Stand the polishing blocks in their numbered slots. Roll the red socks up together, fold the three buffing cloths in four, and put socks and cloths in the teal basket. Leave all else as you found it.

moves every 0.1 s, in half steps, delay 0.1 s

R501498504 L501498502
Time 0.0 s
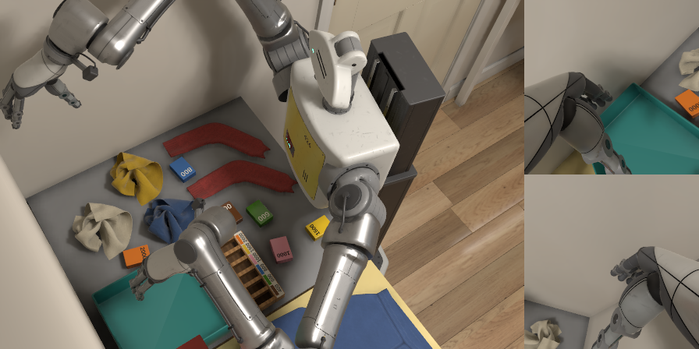C559 R407759437500600500406500466104t509490633i525612635m507613635r489613631e491713513 L466831380500600500594500534104t509510633i525388635m506387635r489387631e538810323

Li499500500m500502500
Li497500500m499521498r499511501
Li494500500m499547484r499545493
Li493500500m500557458r500563468
Lm501540455r501552444
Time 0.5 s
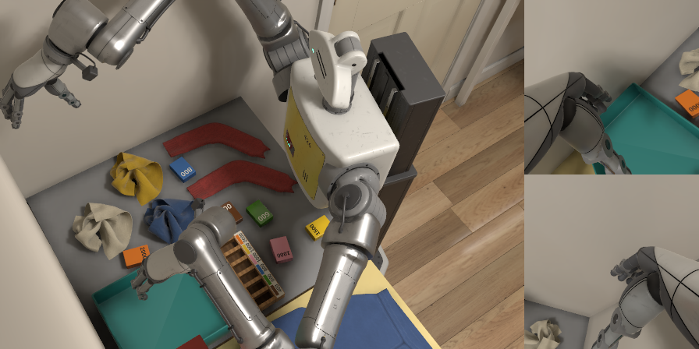C559 R407758437500600500406500466104t509490633i525612635m507613635r489613631e491713513 L465831380500600500594500534094t509510633i522388635m506413631r488406632e538810323

Lm501516469r502523451
Lm501504488
Lm500501493r500499492
Lm500500495
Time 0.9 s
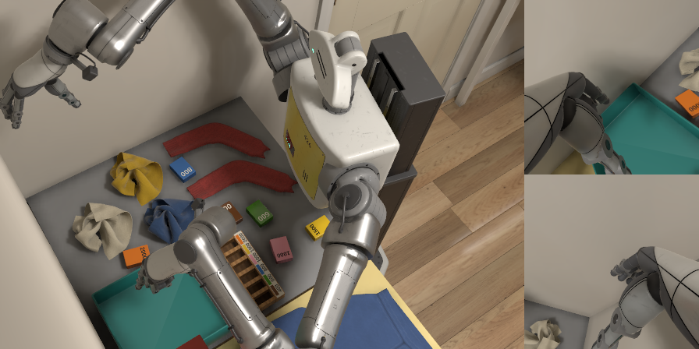C559 R407758437500600500406500466104t509490633i525612635m507613635r489613631e491713513 L466831380500600500594500534073t509510633i517389635m506453586r489457574e538810323

B497500500
B488500500
B475500500
L508494506 B462500500
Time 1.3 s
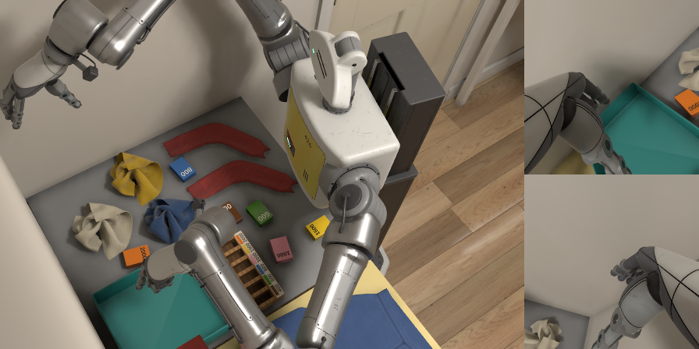C559 R408759437500600500406501466104t509490633i525612635m507613635r489613631e492713514 L466831380501600500594499534073t509510633i517389635m506453581r489456572e540810324

B452500500
B443500500
B437500500
B433500500
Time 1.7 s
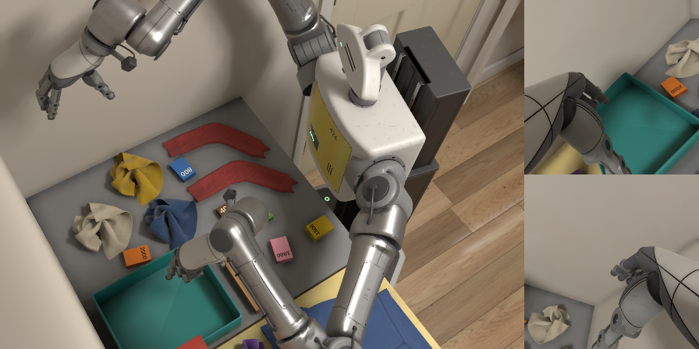C559 R427758444500600500406500466104t509490633i525612635m507613635r489613631e510712521 L485831387500600500594500534073t509510633i517389635m506453581r489456572e557810330

B432500501
B432500501
B436500500
B443500500
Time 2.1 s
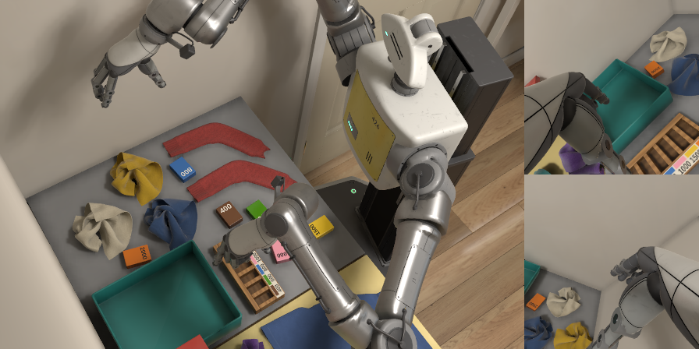C559 R452758453500600500406500466104t509490633i525612635m507613635r489613631e536713529 L511831396500600500594500534073t509510633i517389635m506453581r489456572e584810339

B451500500
B461500500
B473500500
B486500500
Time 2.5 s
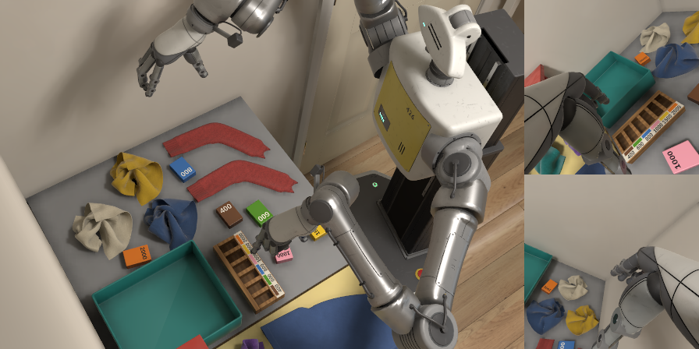C559 R472758461500600500406500466104t509490633i525612635m507613635r489613631e555713536 L531831403500600500594500534073t509510633i517389635m506453581r489456572e603810346

hold
hold
hold
hold
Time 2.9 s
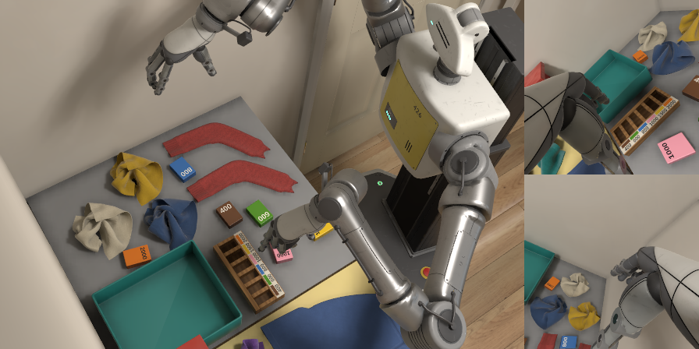C559 R475759461500600500406500466104t509490633i525612635m507613635r489613631e558713537 L533831404500600500594500534073t509510633i517389635m506453581r489456572e606810348

hold
hold
hold
hold
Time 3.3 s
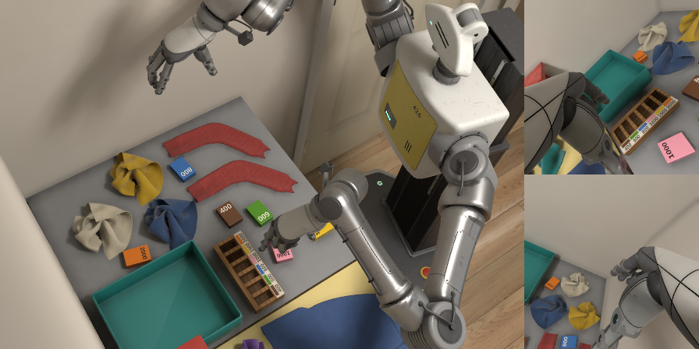C559 R476758462500600500406500466104t509490633i525612635m507613635r489613631e559713538 L534831404500600500594500534073t509510633i517389635m506453581r489456572e606810347

hold
hold
L487504519492498496500t501496501i500502501e468484511
L472510535485494492500t501493501i499506501e431468527
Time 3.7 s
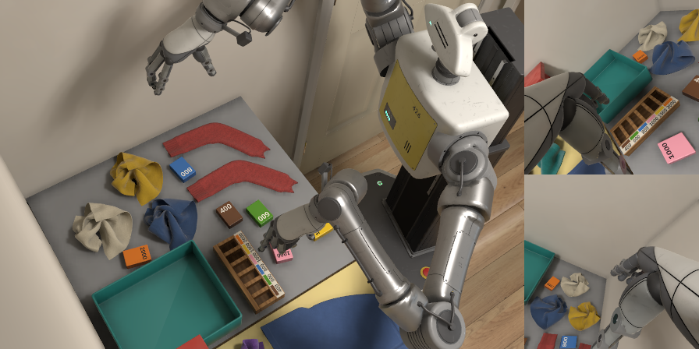C559 R475759462500600500406500466104t509490633i525612635m507613635r489613631e559713538 L534831404500600500594500534073t509510633i517389635m506453581r489456572e606810347

Re496504495 L453516556477490489500t501490500i499509500e398444547
L443522568474488486500t502490500i500510500e378428571
L438524572469488483500t501490500i500509500e375416586
L438524572469488483500t501490500i500509500e380422602
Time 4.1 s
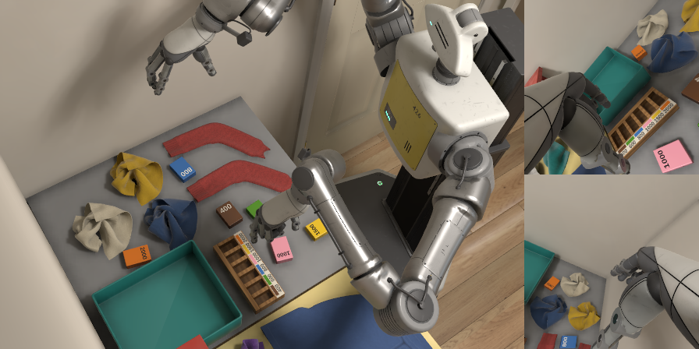C559 R475759462500600500406500466104t509490633i525612635m507613635r489613631e559713538 L527834411507599489592498539059t510501634i516398636m506453581r489456572e588799356

L439526569470488485500t500496500i500504500m500500499e389430615
L441530568470488485500t501482499i501517499m500500497r500500497e399442625
L445540567470488487500t500499500i500501500m501500500r501500500e411450631
L449552568472488486500t500498500i500503500m500500501e420464639
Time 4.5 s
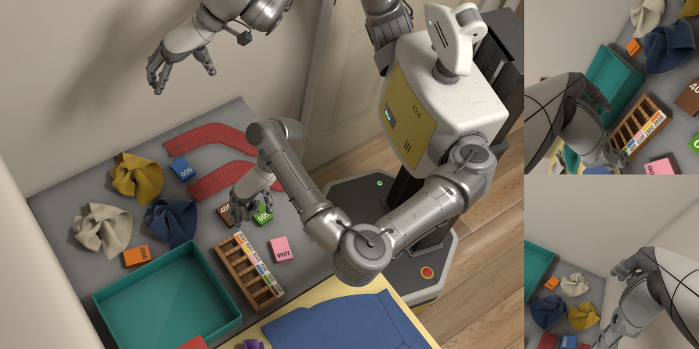C559 R475758462500600500406500466104t509490633i525612635m507613635r489613631e559712538 L513840426523592467587496549040t512488634i516411636m506453579r489456571e565784379

L453562567475490487500t499505500i499495500r500500501e432476643
L456568563477490489500i500498500e442492646
L459572560477492489500e452506651
L460570558477492489500e461532646
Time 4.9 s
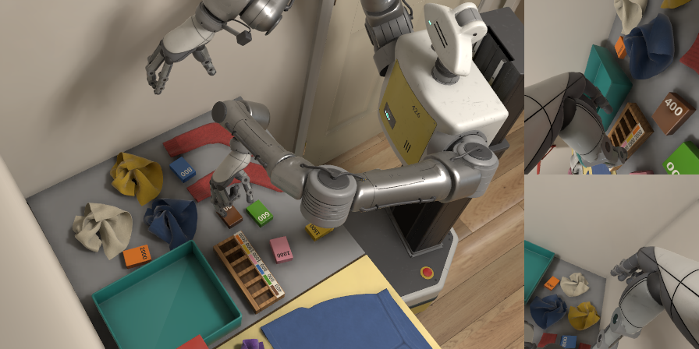C559 R475759462500600500406500466104t509490633i525612635m507613635r489613631e559713538 L503852439535581453582498557040t512488634i516411636m506453580r489456571e551779409

L467556547482494491500e473548615
L480540534488496496500
L492522515495498497500
L501508504
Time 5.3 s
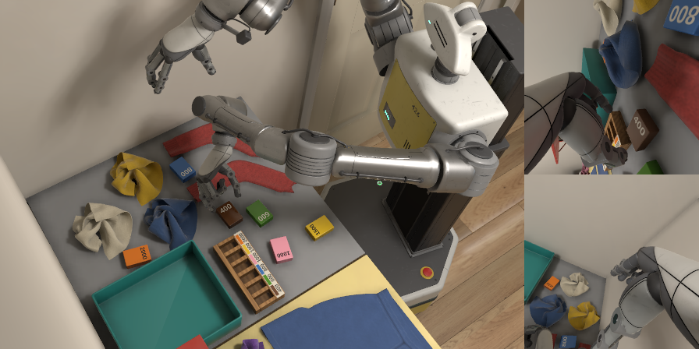C559 R475759462500600500406500466104t509490633i525612635m507613635r489613631e559713538 L496863449543571444579500561040t512488634i516410636m506453580r489456571e545786434

hold
hold
hold
hold
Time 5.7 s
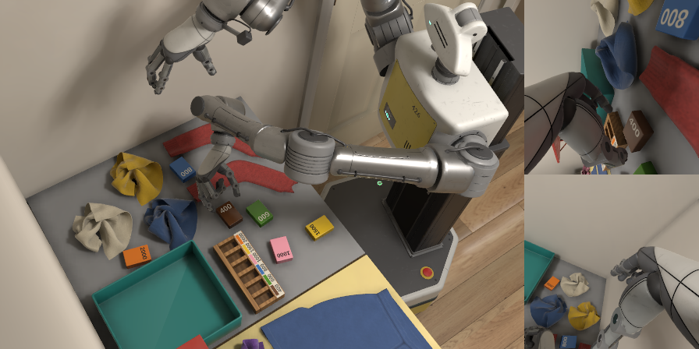C559 R475758462500600500406500466104t509490633i525612635m507613635r489613631e559713538 L496865449543570444579500561040t512488634i516410636m506453580r489456571e544787435

hold
L504498499
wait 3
L502500499
L502504499
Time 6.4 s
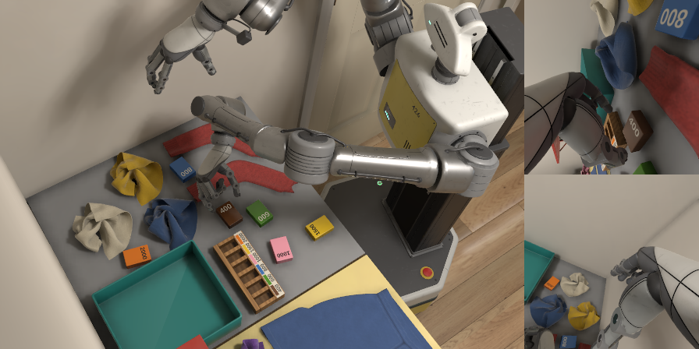C559 R475758462500600500406500466104t509490633i525612635m507613635r489613631e559713538 L496865449543570444579500561040t512488634i516410636m506453580r489456571e544787435

L502510499
L502512499
L502510499
L502508499
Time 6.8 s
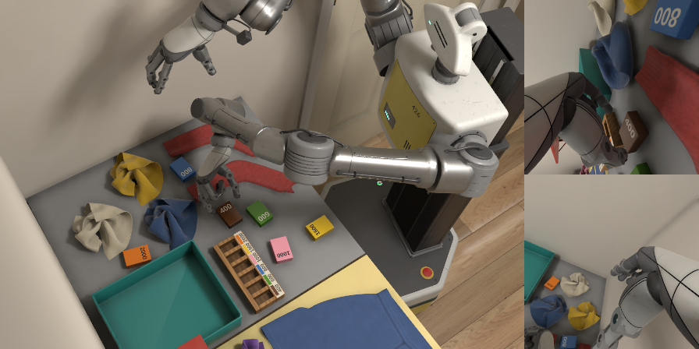C559 R475759462500600500406500466104t509490633i525612635m507613635r489613631e559713538 L496867449543570444579500561040t512488634i516410636m506453580r489456571e544788435

L504510499
L504510499
L502510499
L502510499
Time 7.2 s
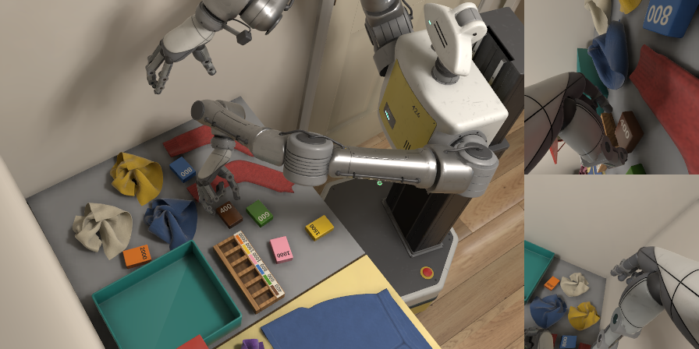C559 R475758462500600500406500466104t509490633i525612635m507613635r489613631e559713538 L496869449543570444579500561040t512488634i516410636m506453580r489456571e544790435

L502510499501502502500
L502510499
L502510499
L502510499
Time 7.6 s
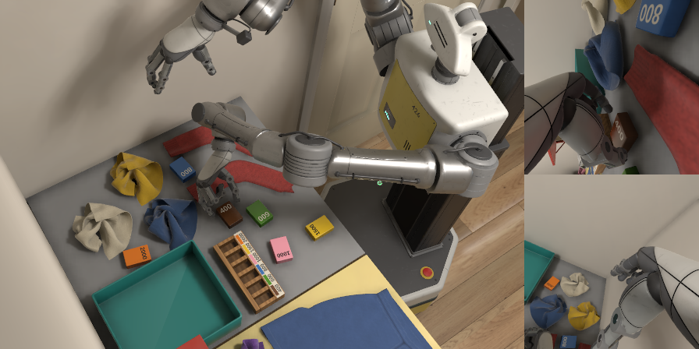C559 R475758462500600500406500466104t509490633i525612635m507613635r489613631e559713538 L496872449543571444580500561040t512488634i516410636m506453580r489456571e544791436

L502510499
L502510499
L503510501
L503510501
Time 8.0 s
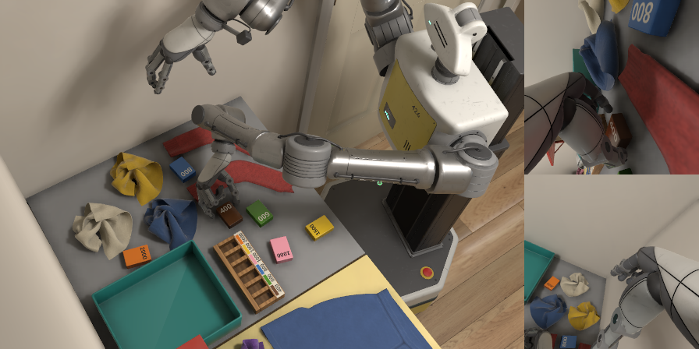C559 R475758462500600500406500466104t509490633i525612635m507613635r489613631e559713538 L496874449542571444580500561040t512488634i516410636m506453580r489456571e544793436

L502508499
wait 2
L504498499
Lt500501500
Lt501497500i500503500
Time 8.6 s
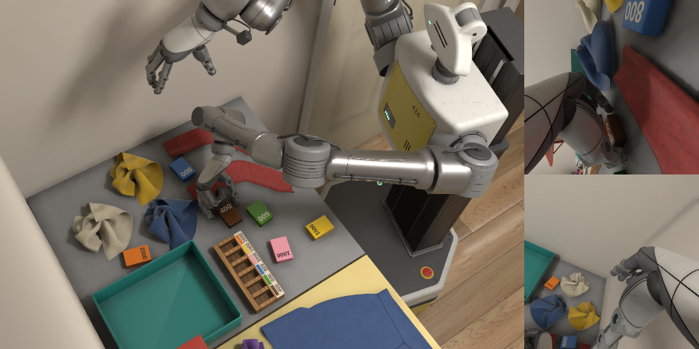C559 R475758462500600500406500466104t509490633i525612635m507613635r489613631e559713538 L496876449542571444580500561040t512488634i516410636m506453580r489456571e544795437

Lt501494500i500507500
Lt502491500i500510500
Lt501492500i500511500
Lt501493500i500506500
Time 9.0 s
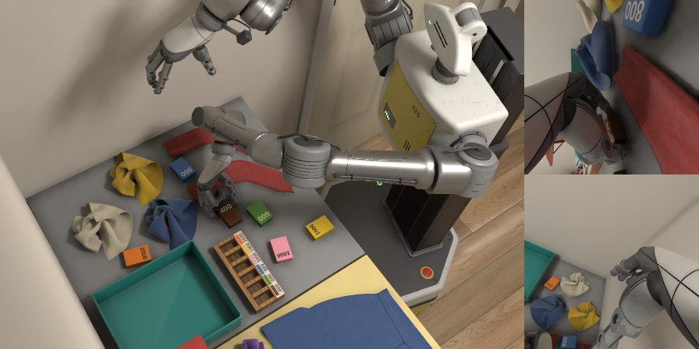C559 R475758462500600500406500466104t509490633i525612635m507613635r489613631e559713538 L496876449542571444580500561029t513481634i516418636m506453580r489456571e544794436

Lt501497500
Lt500498499i501507498m500500499r500500499
Lt500492498i501514497m500500496r500500497
Lt501486497i502517496r500500497
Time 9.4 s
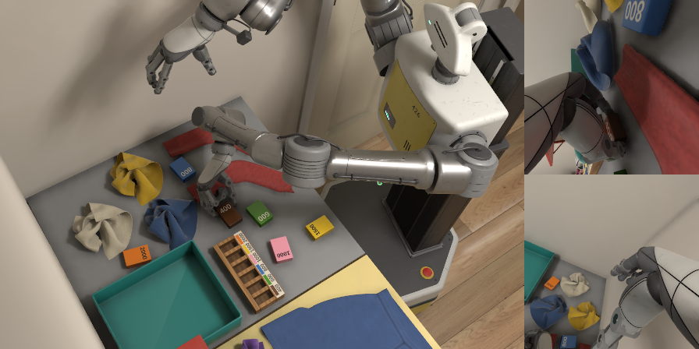C559 R475758462500600500406500466104t509490633i525612635m507613635r489613631e559713538 L496876449542571444580500561026t514480634i517423635m507453579r489456570e544794436

Lt500485497i501514497m500500497r500500497
Lt501482497i501515497m500500497r500500497
Lt501482497i501516497m500500497r500500497
Lt501483497m500500497r500499497
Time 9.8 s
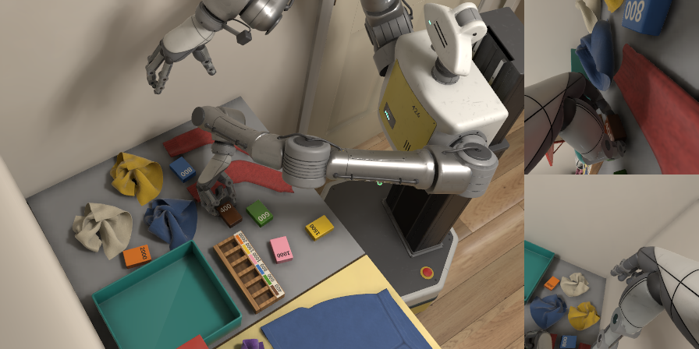C559 R475759462500600500406500466104t509490633i525612635m507613635r489613631e559713538 L496876449542571444580500561023t514478634i516425635m507453575r489456566e544794436

Lt501484497m500500497r500499497
Lt501484497i503516496m500500497r500499497
L502484499503500501500t501484497m500500497r500499497
L504464499508500504500t500484497m500499497
